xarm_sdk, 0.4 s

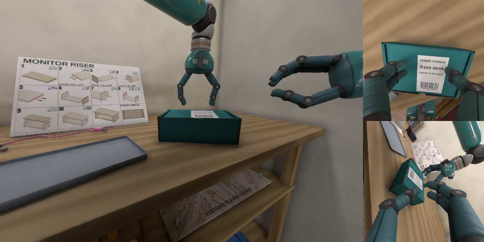R 465 -240 152, 47 87 -16, 45 -7 89, 13, tips 0 -16 145, 12 15 147, -12 15 146. L 600 -74 110, 5 4 -100, -11 -99 -5, 77, tips 0 52 145, 12 -42 147, -12 -42 147. Base. Head -3 13. Camera 188 -5 137, 97 -5 -23, -5 -100 0
right.set_servo_cartesian([465.4, -240.3, 151.6, 100.3, -24.9, 147.4])
right.set_gripper_position(90)
right.move_thumb(0.0, -15.6, 145.1)
right.move_index(11.5, 15.0, 146.9)
right.move_middle(-11.5, 14.7, 146.3)
left.set_servo_cartesian([599.9, -74.2, 110.4, -177.1, -2.7, -6.3])
left.set_gripper_position(520)
left.move_thumb(0.0, 52.4, 144.8)
left.move_index(11.5, -41.8, 147.0)
left.move_middle(-11.5, -41.9, 147.0)
base.move(0.0, 0.0, 0.0)
head.move(-2.7, 13.1)

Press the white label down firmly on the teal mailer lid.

right.set_servo_cartesian([465.2, -240.0, 151.5, 100.4, -24.9, 147.3])
right.set_gripper_position(89)
right.move_thumb(0.0, -15.3, 145.2)
right.move_index(11.5, 14.9, 147.0)
right.move_middle(-11.5, 15.2, 146.2)
left.set_servo_cartesian([588.0, -30.9, 167.6, -177.0, -2.6, -6.3])
left.set_gripper_position(476)
left.move_thumb(0.0, 44.3, 145.8)
left.move_index(11.5, -43.0, 147.0)
left.move_middle(-11.5, -43.1, 146.9)
base.move(-0.2, 0.0, 0.0)
